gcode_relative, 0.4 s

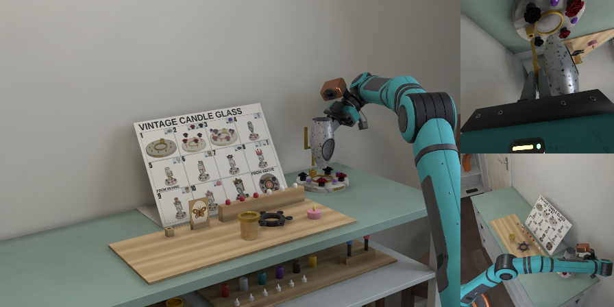R 919 -110 945, -15 80 -58, -98 -18 0, 8. Camera -759 833 1424, 90 -34 -27, -36 -93 -4

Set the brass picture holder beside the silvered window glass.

G91 G1 X0.6 Y1.7 Z0.2 A0.0 B0.0 C0.0 S0.1
